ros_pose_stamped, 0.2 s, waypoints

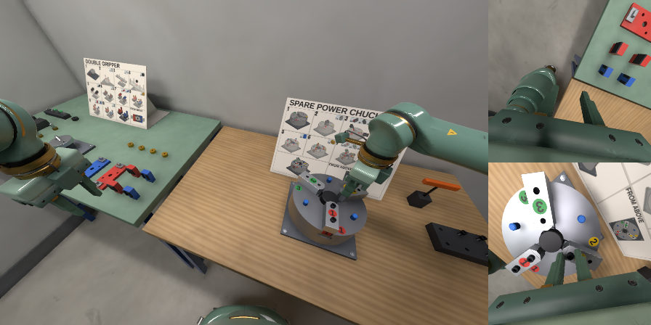R 422 -294 147, -1 0 -100, 74 -67 -1, 20. L 348 376 196, -1 0 -100, 99 -17 -1, 42. Base. Camera 153 1 537, 69 1 -72, 1 -100 0
right_pose: {position: {x: 0.4223, y: -0.2944, z: 0.1468}, orientation: {x: -0.915, y: -0.403, z: 0.005, w: 0.003}}
right_gripper: {position: 0.0199}
left_pose: {position: {x: 0.3479, y: 0.3760, z: 0.1963}, orientation: {x: -0.764, y: -0.645, z: 0.003, w: 0.001}}
left_gripper: {position: 0.0416}
base: {forward: 0.0000, left: 0.0000, turn_left: 0.000}

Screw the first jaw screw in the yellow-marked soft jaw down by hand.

right_pose: {position: {x: 0.4228, y: -0.2946, z: 0.1463}, orientation: {x: -0.780, y: -0.626, z: 0.004, w: 0.005}}
left_pose: {position: {x: 0.3478, y: 0.3757, z: 0.1966}, orientation: {x: -0.763, y: -0.646, z: 0.004, w: -0.005}}
